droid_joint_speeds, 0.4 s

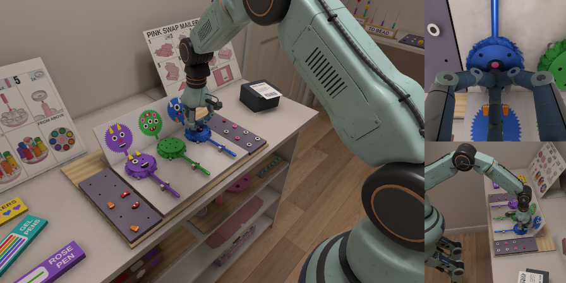R joints 20 45 79 4 49 -75, 539 -207 60, -1 0 -100, 61 79 0, 0, tips 0 -8 133, 7 4 133, -6 3 133. Torso joints 272. Base. Camera 60 393 606, 44 -65 -62, -80 -59 4

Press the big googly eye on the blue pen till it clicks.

[0.00, 0.05, -0.02, 0.00, -0.03, 0.00, 1.00, 0.000, 0.006, -0.006, -0.012, -0.004, -0.010, 0.009, -0.007, -0.010, 0.000, 0.000, 0.000, 0.000]
